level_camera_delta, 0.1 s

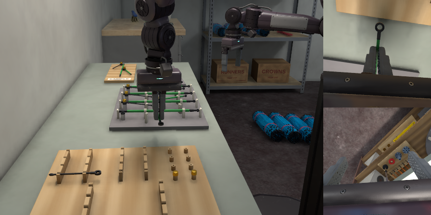R 295 331 1404, 0 100 0, -63 0 -78, 110. L -8 329 835, 0 100 0, -99 0 -13, 4. Base. Camera 412, 0 35 94, 100 0 0

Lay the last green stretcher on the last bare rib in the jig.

R500500500500500500500 L509500544500537500497 B500500500
